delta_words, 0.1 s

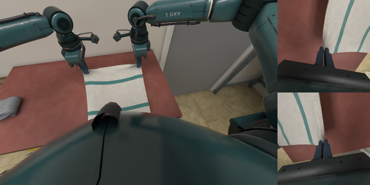R -1 364 411, -1 100 0, -17 -1 98, 4. L -242 363 367, 0 100 0, 19 0 -98, 5. Base. Camera 673, 0 83 56, 100 0 0

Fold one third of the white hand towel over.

R left 3 up 59 away 14 tipaway 5 ccw 1 tipleft 1 close 4 L left 2 up 60 away 13 tipaway 5 tipleft 1 close 5 B500500500
